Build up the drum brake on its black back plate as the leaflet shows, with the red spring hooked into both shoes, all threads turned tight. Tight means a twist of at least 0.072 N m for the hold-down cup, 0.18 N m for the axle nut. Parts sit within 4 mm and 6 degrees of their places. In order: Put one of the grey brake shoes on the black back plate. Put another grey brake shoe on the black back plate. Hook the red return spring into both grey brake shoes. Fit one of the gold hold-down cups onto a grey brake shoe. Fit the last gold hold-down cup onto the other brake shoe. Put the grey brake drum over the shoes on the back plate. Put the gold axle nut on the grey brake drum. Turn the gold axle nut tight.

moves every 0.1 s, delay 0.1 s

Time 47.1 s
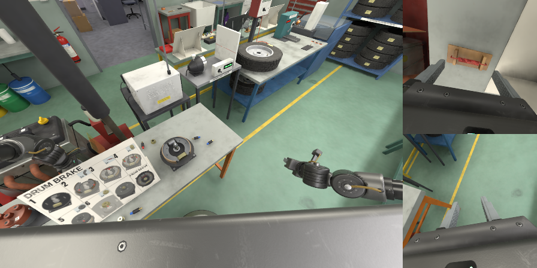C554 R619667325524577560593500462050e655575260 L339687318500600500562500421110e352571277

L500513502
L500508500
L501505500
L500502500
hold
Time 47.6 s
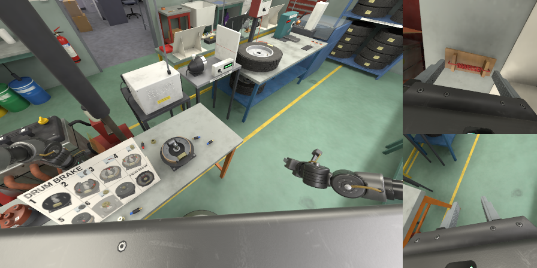C554 R619667325524577560593500462050e655575260 L339693319500600500561500421110e355576280

hold
L500500500500500500471
hold
hold
hold
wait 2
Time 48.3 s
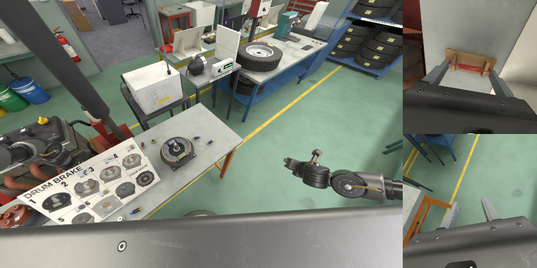C554 R619667325524577560593500462050e655575260 L339693319500600499561500421093e355576280

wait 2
L500493499
L500485500500499500500
L504476504500495500500
L510472510500491500500
L522475523500487500500
L532481535500484500500
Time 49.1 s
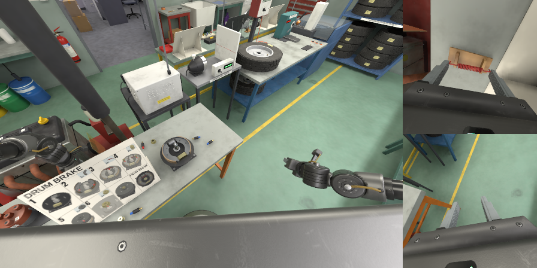C554 R619667325524576560593500462050e656575260 L342683322499600500568500426093e353569279

L539487542500482500500
L540490543500482500500
L540491543500483500500
L541491542500483500500
L542492540500482500500
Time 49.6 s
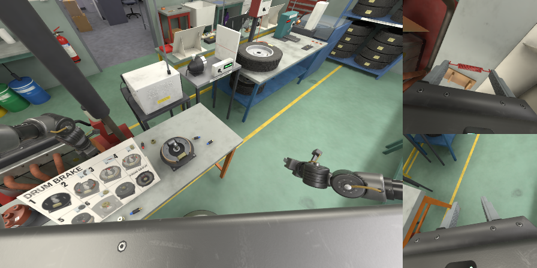C554 R619667325524577560593500462050e655575260 L361677342500600500587500450093e364570295

L543492538500482500500
L546492535500483500500
L549492531500483500500
L551492525500482500500
L554491521500482500500
